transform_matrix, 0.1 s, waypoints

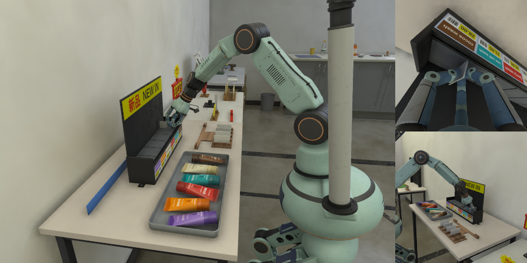R 609 -151 106, 50 13 -86, -25 97 0, 0, tips 0 -8 145, 5 4 145, -5 4 145. Base. Camera 29 900 567, 35 -85 -39, -93 -38 -1
matrix: -0.831 -0.253 0.496 0.609 -0.217 0.967 0.130 -0.151 -0.513 0.001 -0.858 0.106; gripper: 0.000; thumb: 0.000 -0.008 0.145; index: 0.005 0.004 0.145; middle: -0.005 0.004 0.145
base: 0.000 0.000 0.000

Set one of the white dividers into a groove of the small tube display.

matrix: -0.834 -0.248 0.493 0.609 -0.210 0.969 0.132 -0.151 -0.510 0.007 -0.860 0.104; gripper: 0.002; thumb: 0.000 0.000 0.141; index: -0.005 -0.002 0.139; middle: 0.005 -0.002 0.139
